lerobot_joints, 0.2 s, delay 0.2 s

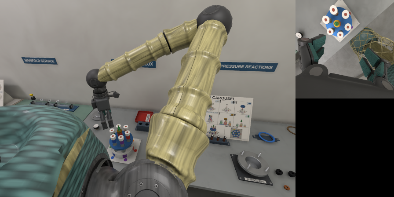R joints 123 28 65 131 -72 -66 -18, 489 7 320, -1 0 -100, -94 -35 1, 100. Torso joints 747. Base. Camera -48 -234 789, 84 4 -54, 3 -100 -4
{"j1.pos": 123.0, "j2.pos": 27.9, "j3.pos": 64.7, "j4.pos": 131.1, "j5.pos": -71.9, "j6.pos": -65.7, "j7.pos": -17.5, "grip.pos": 89, "t1.pos": 747.2, "forward.pos": 0.0, "left.pos": 0.0, "turn_left.pos": 0.0}

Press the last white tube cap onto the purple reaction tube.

{"done": true}
